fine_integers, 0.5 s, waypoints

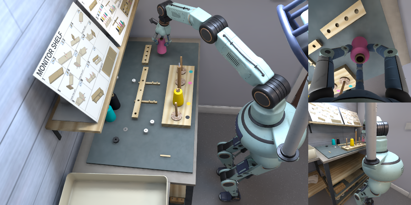R 485 -530 980, 15 -10 -98, -89 -44 -9, 41, tips 0 -28 146, 25 14 146, -25 15 146. Base. Camera 374 771 2053, 10 -61 -79, -100 -6 -8
48513,-52973,98049,26468,-16568,2861,4089,0,-2781,14563,2526,1376,14580,-2483,1450,14625,0,0,0

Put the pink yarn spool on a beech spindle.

42903,-37582,107074,27576,-14930,4271,2640,0,-1399,13989,654,369,13700,-606,337,13738,0,-9,-1
